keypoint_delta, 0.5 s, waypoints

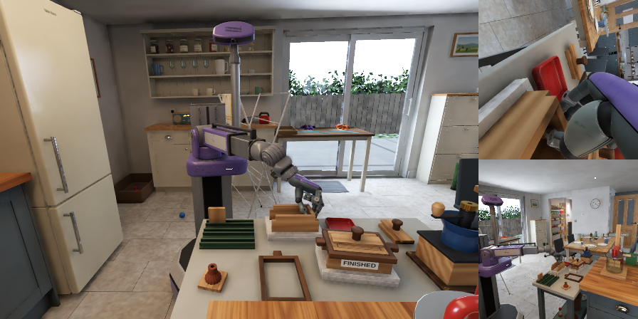R 226 392 687, 1 85 -53, 100 3 6, 8, tips 14 36 122, 23 60 122, 5 58 123, -8 28 64, -17 31 56. Base. Camera 458, -1 28 96, 100 2 0

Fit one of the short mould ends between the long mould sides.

R501501501494499499503499499t500498500i500502500m500502500r500500500l500500501 B500500500
